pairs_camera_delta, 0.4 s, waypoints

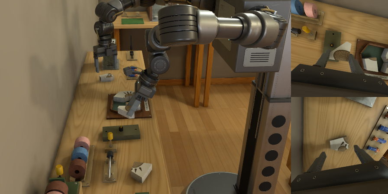R -200 -148 1634, 0 90 44, 83 -24 50, 89. L -55 43 1183, -48 79 37, -3 -43 90, 58. Camera 646, 0 -90 -43

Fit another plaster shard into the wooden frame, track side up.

R: position x=+0 y=+0 z=+0 | L: position x=-32 y=-50 z=+118 rotation rx=-0.1 ry=-12.1 rz=-5.6 grip=-10
